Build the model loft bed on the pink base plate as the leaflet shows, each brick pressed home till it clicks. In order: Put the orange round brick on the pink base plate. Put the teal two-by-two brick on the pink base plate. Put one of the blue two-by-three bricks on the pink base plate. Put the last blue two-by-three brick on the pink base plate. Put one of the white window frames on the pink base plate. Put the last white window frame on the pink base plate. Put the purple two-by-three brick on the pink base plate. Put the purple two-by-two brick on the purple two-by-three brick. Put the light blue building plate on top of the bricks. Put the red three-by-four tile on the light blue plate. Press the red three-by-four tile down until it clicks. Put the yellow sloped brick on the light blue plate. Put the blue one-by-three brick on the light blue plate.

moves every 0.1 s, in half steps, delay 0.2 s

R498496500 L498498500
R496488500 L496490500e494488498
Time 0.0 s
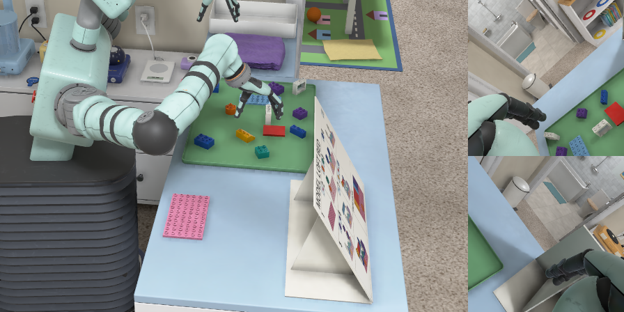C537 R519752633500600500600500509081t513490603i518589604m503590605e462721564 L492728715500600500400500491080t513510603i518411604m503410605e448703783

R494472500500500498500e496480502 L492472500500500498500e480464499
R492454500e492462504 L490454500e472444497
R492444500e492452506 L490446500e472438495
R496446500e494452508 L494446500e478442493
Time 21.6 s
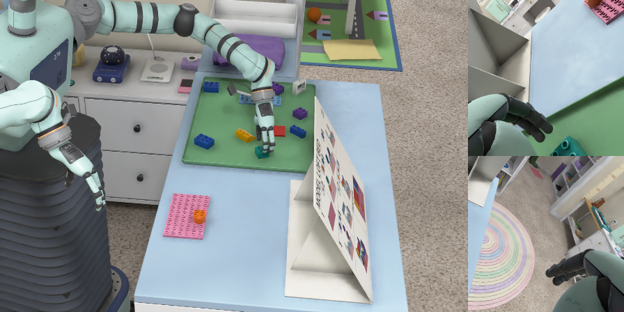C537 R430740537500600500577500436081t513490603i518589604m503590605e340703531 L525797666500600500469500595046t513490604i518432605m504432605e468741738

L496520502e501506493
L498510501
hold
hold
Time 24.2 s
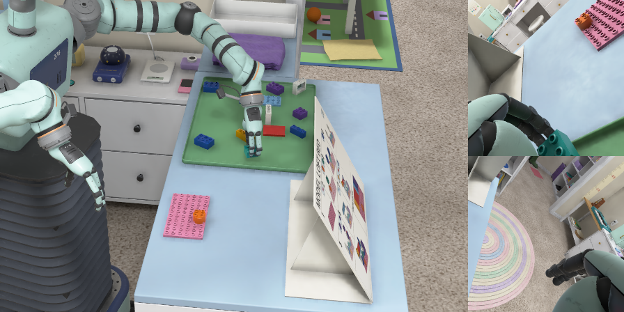C537 R430740537500600500577500436081t513490603i518589604m503590605e340703531 L515794653500600500476500597026t513481604i518442605m503441605e470738735

L418496403500518500500e516500433
L419498405500516500500e513498428
L421498404498516501500
L423496408498516501500
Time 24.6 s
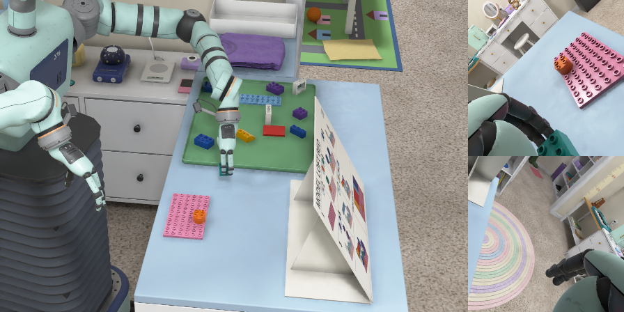C537 R430740537500600500577500436081t513490603i518589604m503590605e340703531 L497794631500600500488500599026t513481604i518442605m503441605e473738723

L426496415500514500500
L435496424500512500500
L444496435498512501500
L457502449498510501500
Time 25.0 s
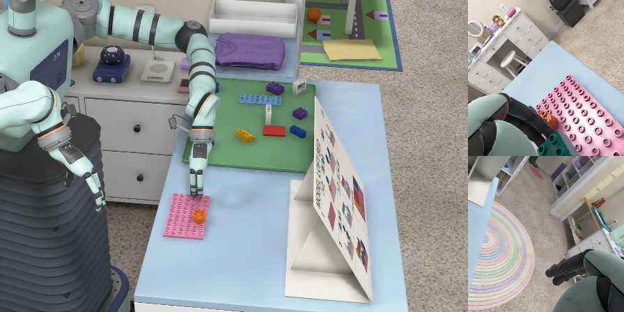C537 R430740537500600500577500436081t513490603i518589604m503590605e340703531 L480794611500600501500499600026t513481604i518442605m503441605e474739706

L465512461497506499500
L476518476497504499500
L485518487
L494512496
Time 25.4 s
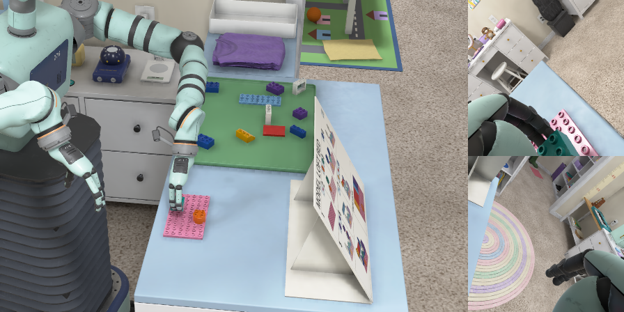C537 R430740537500600500577500436081t513490603i518589604m503590605e340703531 L469796598500600500508500600026t513481604i518442605m503441605e471742693

L498504501500500500500
hold
hold
hold
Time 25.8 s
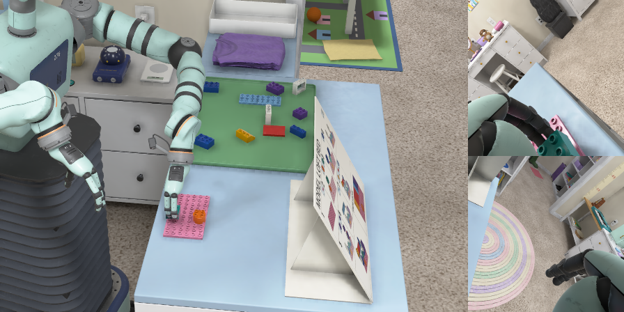C537 R430740537500600500577500436081t513490603i518589604m503590605e340703531 L469799596499600500508500600026t513481604i518442605m503441605e471743692

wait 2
L500498504
hold
L497496503
hold
L499496503
L499498503t502478493i499515496m501507498
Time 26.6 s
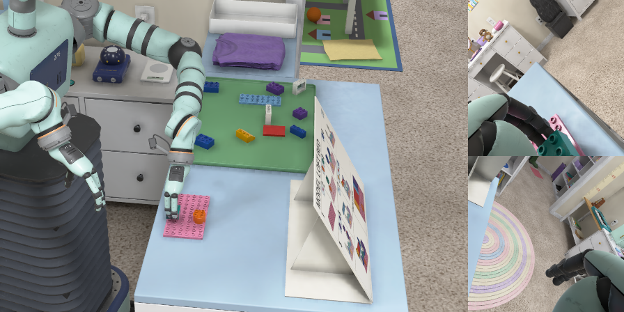C537 R430740537500600500577500436081t513490603i518589604m503590605e340703531 L469799596499600500508500600026t513481604i518442605m503441605e471743692

L500498504499500503500t502477493
L498500505
L499504503498500501500i500516495
L499504503
